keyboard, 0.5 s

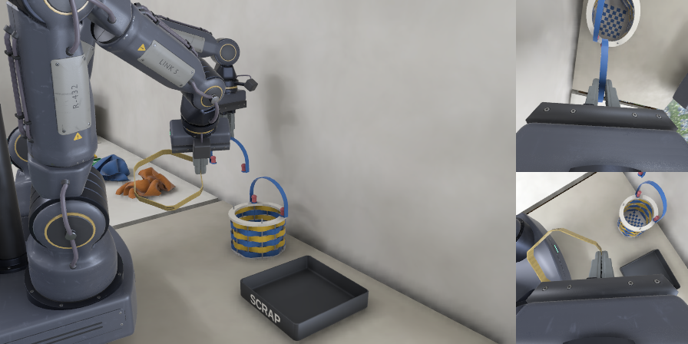R -123 284 922, -10 83 54, 98 0 19, 0. L -87 293 1239, 0 100 0, -67 0 -74, 11. Base. Camera 576, 0 31 95, 100 1 0

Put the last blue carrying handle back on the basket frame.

R> x1 L> d20 f9 s45 e3 x4
